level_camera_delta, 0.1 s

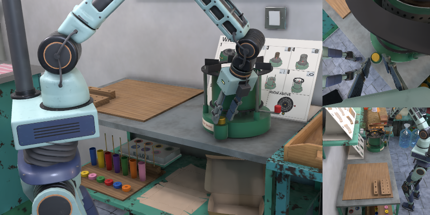R 175 456 1271, -20 87 44, 91 0 41, 43. Base. Camera 1408, -2 31 95, 100 5 0

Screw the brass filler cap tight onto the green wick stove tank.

R499500500499500499485 B500500500
